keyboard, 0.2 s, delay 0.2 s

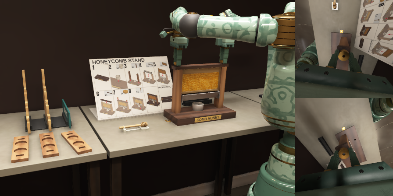R 394 225 1501, 0 100 0, 18 0 -98, 30. L 147 223 1396, 0 100 0, -24 0 97, 31. Base. Camera 509, 1 28 96, 100 -2 0

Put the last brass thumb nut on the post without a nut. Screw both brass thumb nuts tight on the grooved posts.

R> s1 e8 x6 L> e5 x10
